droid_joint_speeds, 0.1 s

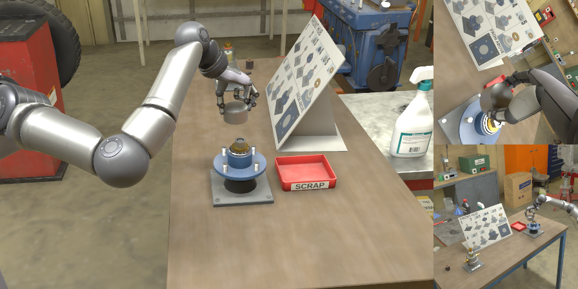R joints 143 97 62 111 65 91 -135, 422 -444 190, 0 0 -100, 81 -58 0, 48, tips 13 9 105, 20 69 105, 6 70 105, -8 36 47. Torso joints 740. Base. Camera -306 -914 619, 69 50 -52, 57 -82 -3

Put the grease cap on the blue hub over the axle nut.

[0.01, 0.34, 0.13, 0.04, -0.15, 0.07, -0.25, 0.58, 0.000, 0.000, 0.000, 0.000, 0.000, 0.000, 0.000, 0.000, 0.000, 0.000, 0.000, 0.000, 0.000, 0.000, 0.000, 0.00]
